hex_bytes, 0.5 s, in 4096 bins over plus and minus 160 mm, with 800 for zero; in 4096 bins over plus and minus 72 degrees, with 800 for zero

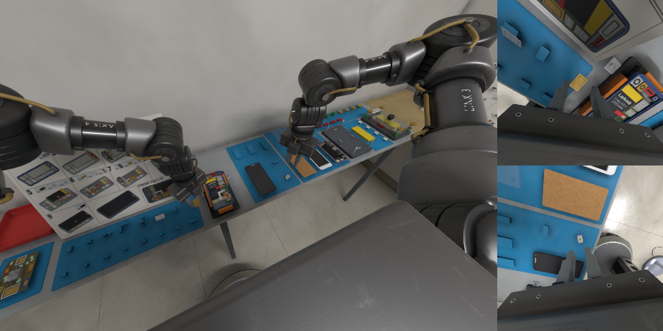R 162 459 405, 0 100 0, 80 0 -60, 19. L -190 537 293, 0 100 0, 62 0 79, 40. Base. Camera 564, 0 77 64, 100 0 0

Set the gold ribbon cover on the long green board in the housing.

800800800800800800D3C7DF8478298037FA351A2C800800800
